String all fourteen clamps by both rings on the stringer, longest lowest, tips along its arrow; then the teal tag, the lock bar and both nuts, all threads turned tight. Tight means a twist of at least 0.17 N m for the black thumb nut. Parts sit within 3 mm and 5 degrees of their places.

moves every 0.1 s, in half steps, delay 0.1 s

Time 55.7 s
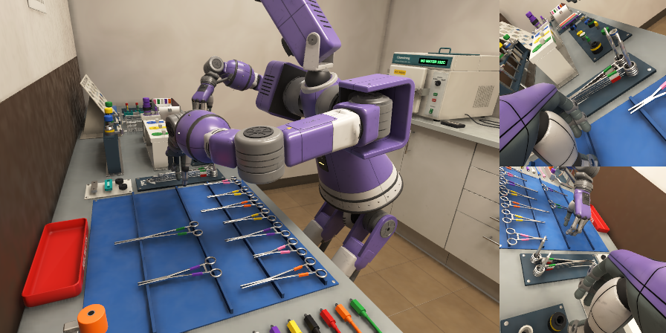C522 R458574556500600500461500408028t515525625i524568625m506568625r490540566e530548600 L451601468500600499540500408031t515476625i524430626m507429626r490460566e508551390

L502502392500502500500e546504446
L500498393e546502452
L500500393e542504460
L500500393e539504465
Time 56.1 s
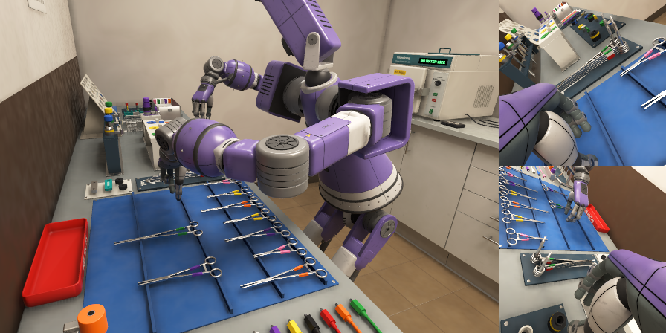C522 R458574556500600500461500408028t515525625i524568625m506568625r490540566e530548600 L451601446499600500539500408031t515476625i524430626m507429626r490460566e518552379

L502502392499500498500e538500467
L500508395e535500472
L500518401
L500528429
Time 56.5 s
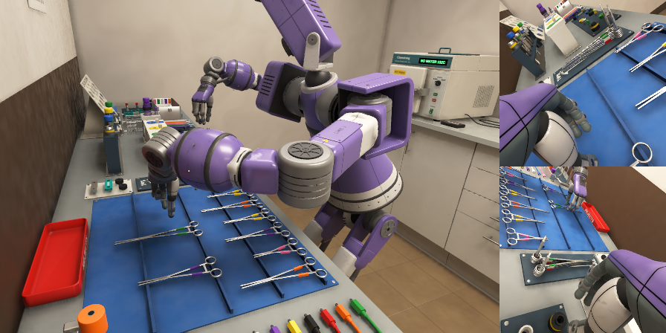C522 R458574556500600500461500408028t515525625i524568625m506568625r490540566e530549600 L451602423500600500539500408031t515476625i524430626m507429626r490460566e526553371

L500532454
L499522477
L500508494500500500500
hold
